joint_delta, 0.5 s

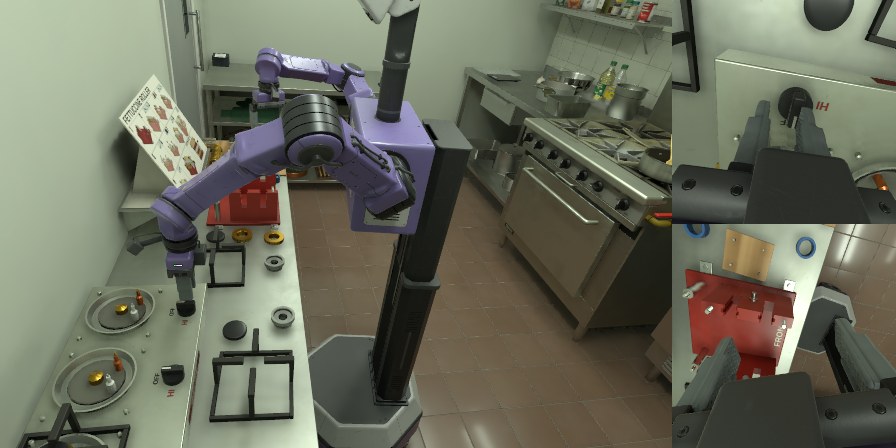R joints 155 84 42 124 60 125 -125, 386 -349 247, 0 0 -100, -87 -50 0, 94. L joints 143 32 9 104 -30 -56 -138, 495 323 115, 1 0 -100, -11 99 0, 28. Torso joints 795. Base. Camera 244 1020 771, -8 -83 -55, -100 3 9

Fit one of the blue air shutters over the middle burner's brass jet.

R500500500500500500500500 L532377617560570485604528 B500500500
